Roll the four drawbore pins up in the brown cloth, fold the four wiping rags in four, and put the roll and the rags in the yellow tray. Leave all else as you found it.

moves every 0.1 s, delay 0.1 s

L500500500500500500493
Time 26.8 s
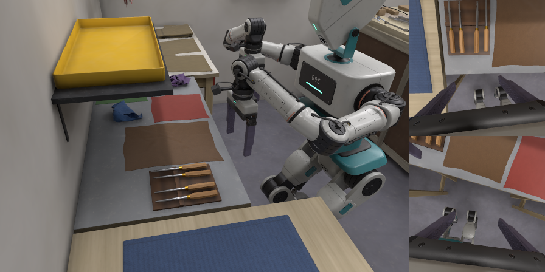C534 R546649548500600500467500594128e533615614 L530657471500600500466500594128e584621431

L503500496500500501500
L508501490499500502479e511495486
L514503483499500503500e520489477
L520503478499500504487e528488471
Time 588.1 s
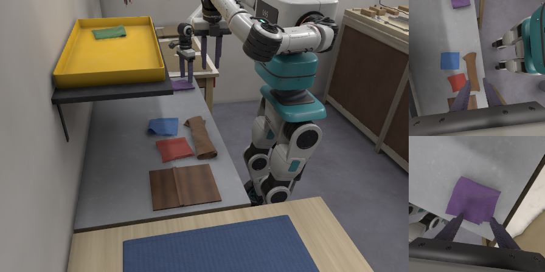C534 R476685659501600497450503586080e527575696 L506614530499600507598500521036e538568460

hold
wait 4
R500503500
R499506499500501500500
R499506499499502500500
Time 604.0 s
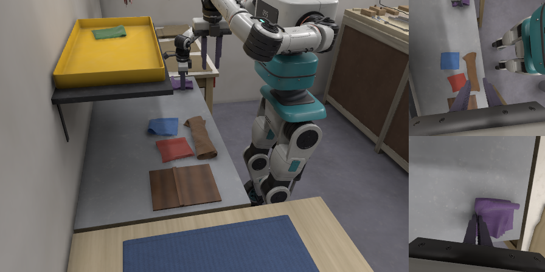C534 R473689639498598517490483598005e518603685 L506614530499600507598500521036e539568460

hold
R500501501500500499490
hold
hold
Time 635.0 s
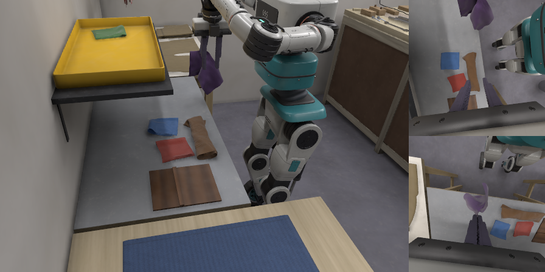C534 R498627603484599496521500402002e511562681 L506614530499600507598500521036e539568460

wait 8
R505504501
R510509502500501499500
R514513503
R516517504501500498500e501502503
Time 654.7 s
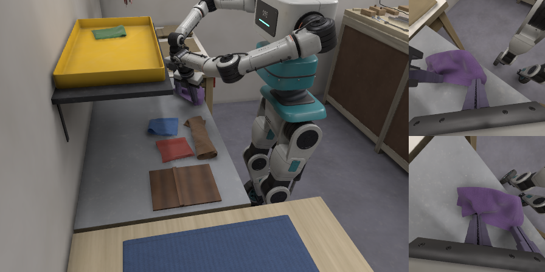C534 R468685619502600496579496439002e507586678 L490684598518592535585504448002e524609516

R511476500492506497500 L507477498499506508500
R511476501491506497500 L508478497499507509500
R511476501492506497500 L508478497500507509500e495484485
R511476501493507498500 L508477496499507508500
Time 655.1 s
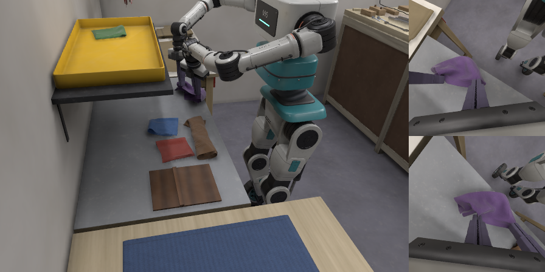C534 R473673620504598483573485433002e514583686 L493673597507594532579515440002e522604509

R511477500494508499500 L507477496499508507500
R511477499495508499500 L506478495499509506500
R512477499497508499500 L507478494498509506500
R512477498497508499500 L507478494498509506500
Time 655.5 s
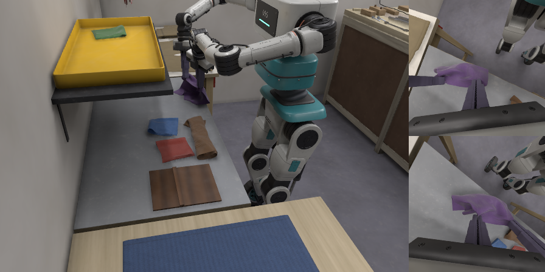C534 R478663619503597474564479427002e522581693 L496663595500595531569522431002e520597503

R512478497497508499500 L506478494499510506500
R512478497496508499500 L505478494499510505500
R512477497497508499500 L504477493498509505500
R510476497498508499500 L504477494498509505500
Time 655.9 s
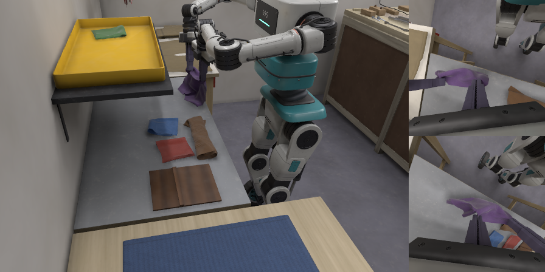C534 R484653618500595470555474420002e529579697 L499653592496596529556526421002e519591500

R509477497498508500500 L502477494499509505500
R509477497499507500500 L501477494498508505500
R509476497499507500500 L501477494498508505500
R508476497499507501500 L502476494498508504500
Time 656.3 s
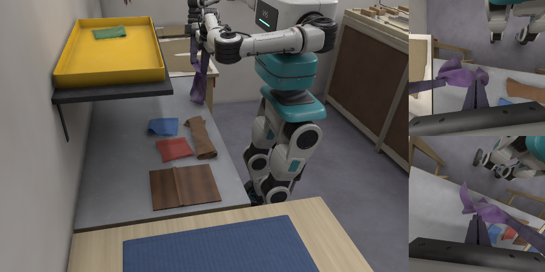C534 R488642617496595468545473415002e534578700 L500642589491596527543528414002e519585497

R508477497500508501500 L501476494498508504500
R508476497500508500500 L501476495498508504500
R508476496500507500500 L501476495498508504500e501482496
R507476496500507500500 L501476494498508505500
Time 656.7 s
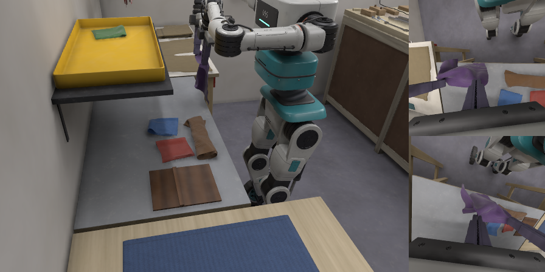C534 R491631616491594468535473410002e536576701 L500632587488596526530528409002e519578496

R506476496499507500500 L501476495498508505500
R505481497499505501500 L500481496499506503500
R503487498500504500500 L500487497499504502500
R501494499 L500494499
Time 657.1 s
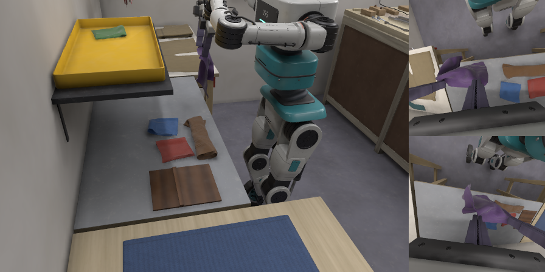C534 R494623614487594468528473408002e537575701 L501623585485596525520528406002e520571495

hold
hold
hold
hold
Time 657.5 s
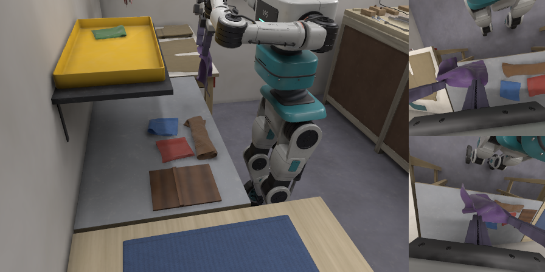C534 R494621614487594469526473407002e536574701 L501621585485596525518527406002e520570495

hold
hold
hold
hold
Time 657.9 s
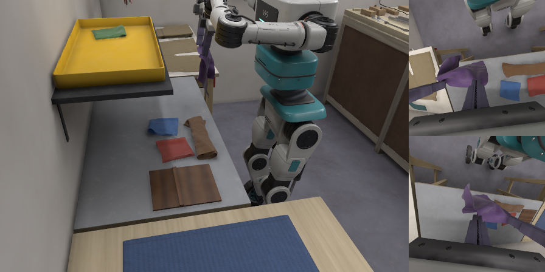C534 R494621614487594469526473407002e536574701 L501621585485596525518527406002e520571495

hold
hold
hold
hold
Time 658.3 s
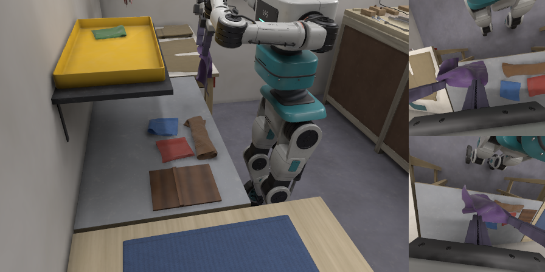C534 R494621614487594469526473407002e536574701 L501621585485596525518527406002e520571495

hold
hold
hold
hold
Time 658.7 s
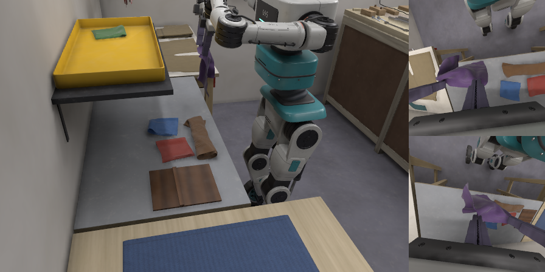C534 R494621614487594469526473407002e536574701 L501621585485596525518527406002e520571495

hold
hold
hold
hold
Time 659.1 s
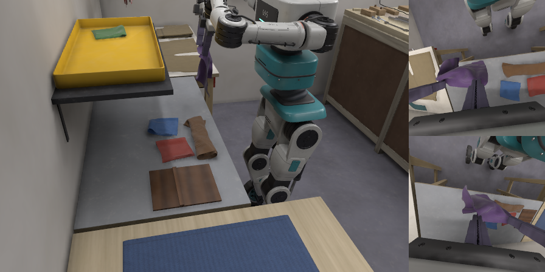C534 R494621614487594469526473407002e536574701 L501621585485596525518527406002e520571495

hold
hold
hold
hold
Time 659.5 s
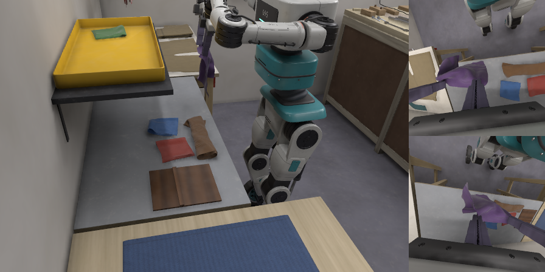C534 R494621614487594469526473407002e536574701 L501621585485596525518527406002e520571495

R501500508 L501500509
R501500518 L501500518500501501500
R500501526 L500501526
R498501529 L499501529500500502500
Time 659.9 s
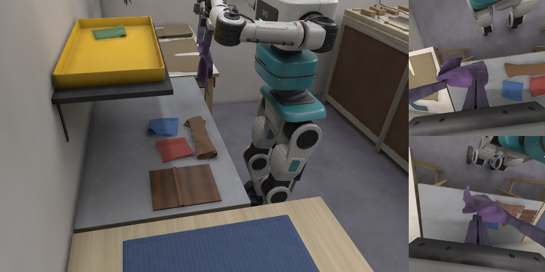C534 R494621619487594469526473407002e540575702 L501621590484596525517527405002e519570498

R497502526 L498502525
R498503520 L497502520500500502500
R498504512500500501500 L497503512500500503500
R497506505500500502500 L496506505500500504500
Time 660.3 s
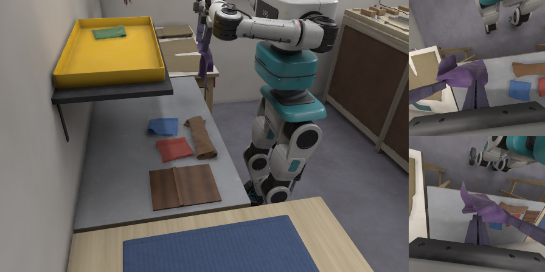C534 R493622629487594468526473407002e549577705 L500622600482595524517527405002e518569509

R493513500500500504500 L493513500499500504500
R488519498499500505500e504504501 L489520497499500505500
R486522497499500505500e503505500 L486522497499500506500e499504497
R485522497499501505500 L485522496499500506500
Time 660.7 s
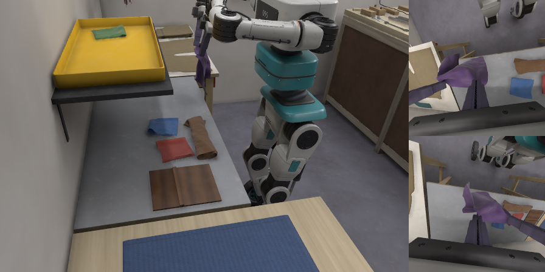C534 R490628630482593468527473408002e552578706 L497628600476594523515527405002e518571510

R485520495499501506500 L485520495499500507500
R486519494499500506500 L485519494499500507500
R485517492499500506500 L485517492498500507500
R484516491499500506500 L485516491498500507500
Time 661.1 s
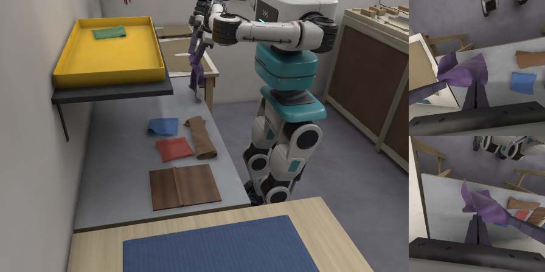C534 R483638627474591466529474408002e551579706 L489638598466592521513527404002e518574509

R484516490498500506500 L484515490499500507500
R484515489498500506500 L484515489499500506500
R485515490499500506500 L485516489498500506500
R485515490499500506500 L485516490498500507500
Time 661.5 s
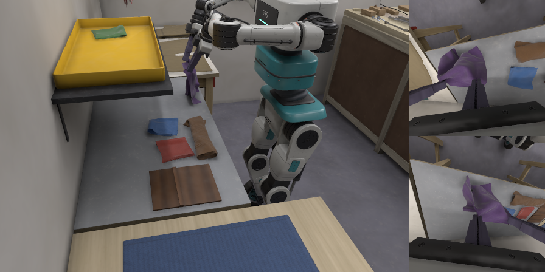C534 R477644623467588464531475409002e547579705 L483644594458589519510526404002e518576506

R485516490499501505500 L484516490499500506500
R485516490499500504500 L485516490500500504500
R485516491499500504500 L485516490499500504500
R485515491499500504500 L485515491499500504500
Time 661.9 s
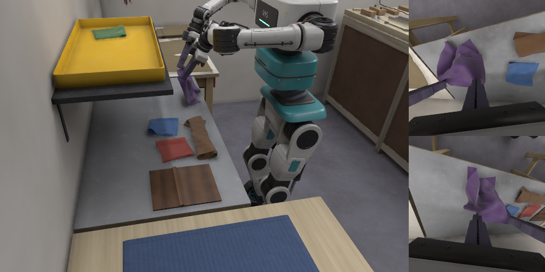C534 R470651619461585463533476409002e540579703 L477651589451585518508525403002e518580504

R485515491499500504500 L485516490499500504500
R485515490499500504500e482501492 L485516490499500504500
R484515490499500504500 L484515490499500504500
R484515491499500504500 L484515490499500503500
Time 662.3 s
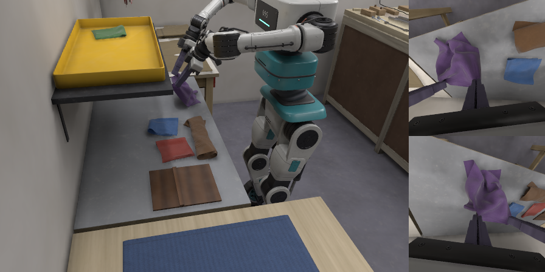C534 R463659614456581462535477409002e533581700 L469659585445582516507523403002e518583502

R485516491 L485515491500500502500
R485515491 L485515491
R485514491 L485515491
R485514491 L484515490
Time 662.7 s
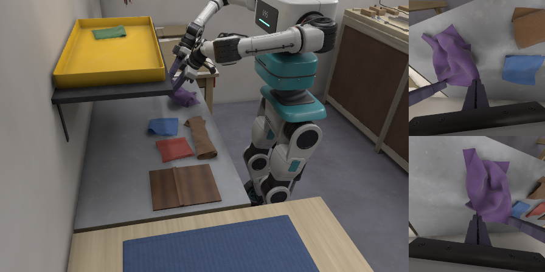C534 R457665610454580461536477410002e525583695 L463665581443581516506523403002e519587501

R484515491 L484515490
R484514491 L485514491
R488511493 L488511493
R492507496e491501492 L491508495
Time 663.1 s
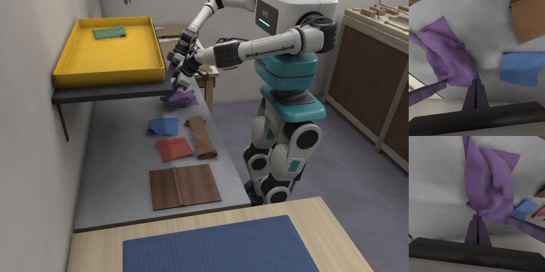C534 R449672606454580461536477409002e518586689 L455672576443581516506523403002e519591500

R496503499
hold
R500500500
hold
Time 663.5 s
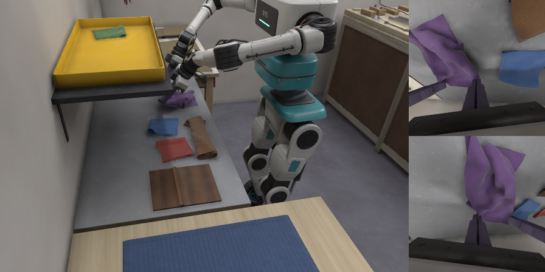C534 R447673605454580461536477409002e516586687 L454673575443581516506523403002e520592500

hold
R500500500500500500510
R500500500500500500506
hold
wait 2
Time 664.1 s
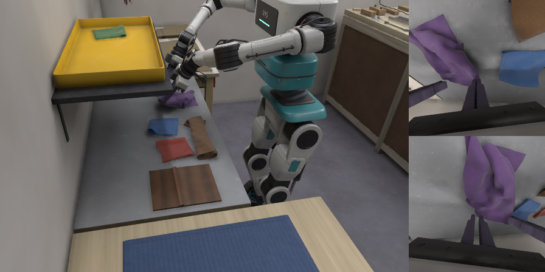C534 R447673605454580461536477409012e515586687 L454673575443581516506523403002e520592500

hold
R500500500500500500508
hold
hold
hold
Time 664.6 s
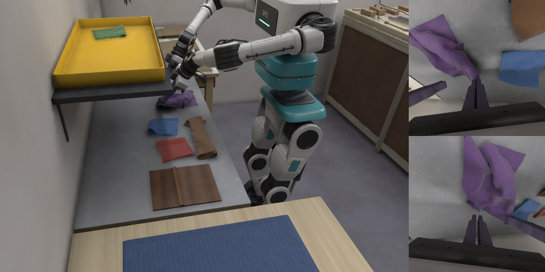C534 R447673605454580461536477409006e515586687 L454673575443581516506523403002e520592500

hold
hold
R500499500500500500508
hold
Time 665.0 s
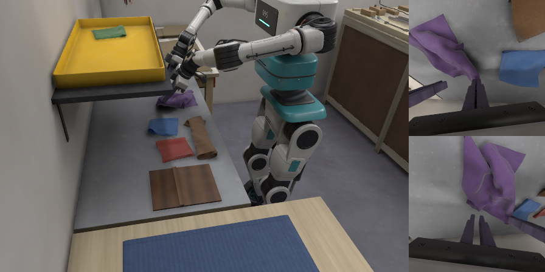C534 R447673605454580461536477409014e515586687 L454673576443581516506523403002e520592500

R500498501500500500505
R501497501
R503495502 L499501499
R507491506 L497503499
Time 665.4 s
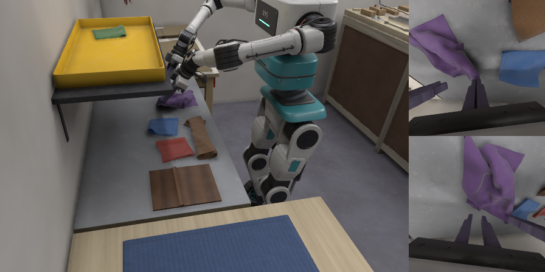C534 R448672605454580461536477409027e516585688 L454673576443581516506523403002e520592500

R512486510500500500503 L495505498
R517484511 L493506498
R520486510 L492507498
R522490508502501497500 L492507497499500500500
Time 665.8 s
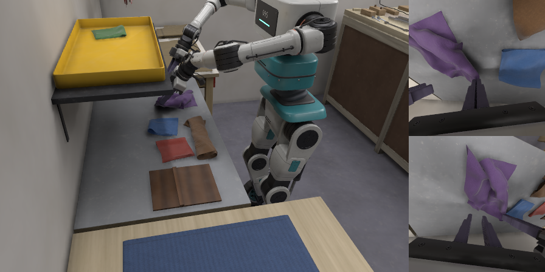C534 R454666609454580461535477409030e522583693 L451675575443581516506523403002e520593501

R523494504505502494500 L492507497498499500500
R525496500506502492500 L491507497498499500500
R527498498506502491504 L490507497498499500500
R528499497507502490500e490494494 L491506497498498500500
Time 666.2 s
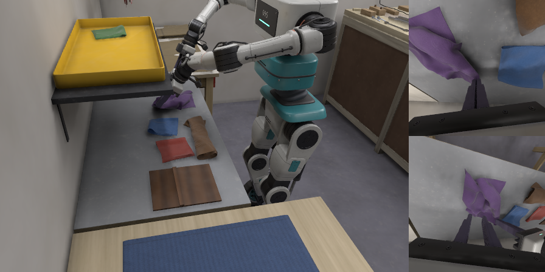C534 R464663611460586468531480407030e525582695 L447679573443581513508521402002e520595504

R527499496507502490505e487494491 L492506498498498499500
R525501495507502490500e485495490 L493505497498499499500
R523503494507502490500 L494504498
R521506492507501490500 L495503499
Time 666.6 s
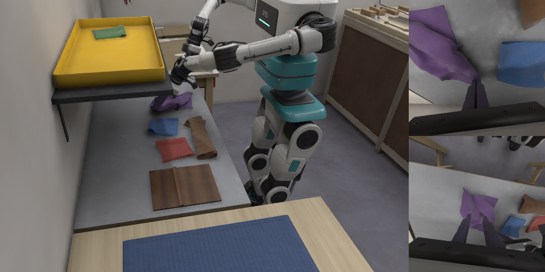C534 R476663609472594479525486404035e521580692 L444681572444582509510518402002e520596508

R520509490507501490500 L496503499
R519512489507501490500 L496502499
R517514488507501491503 L497501499
R514512490506501493500 L498501500
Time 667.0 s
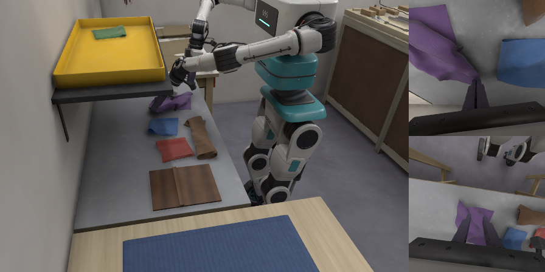C534 R484668605486598489522493403035e511580684 L442682572444582509510518402002e520597509

R509509492504501495500
R504505496502500497500
R501501499
hold
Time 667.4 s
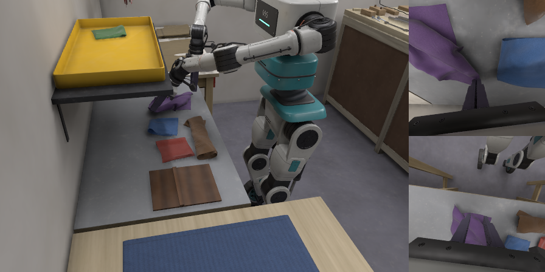C534 R488671602492600495521497402038e505581676 L442683572444582509510518402002e520598509

hold
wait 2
R498504496500502502500 L499500499501501500500
R497509492500504505500 L499500499503502500500
R495512488500506508500 L500500499506503500500
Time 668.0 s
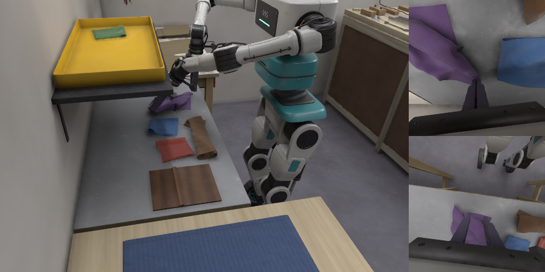C534 R487671601491599495520497402038e505581676 L442682572444582510509518402002e520598509

R494514485500507509500 L500500499507504499500
R494515486500507510500 L500501499508505499500
R494514489500507510500e491510483 L500501500508505499500
R495513491500506509500 L500500501507504500500
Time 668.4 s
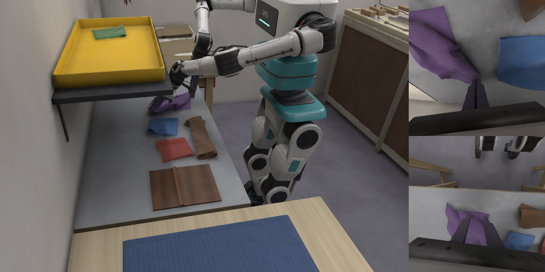C534 R485677596480598496512499401038e501586669 L442682572445581520505526404002e521598502

R495513494500505507500 L500499501505503500500
R495513496500503504500
R496513497
R497511497
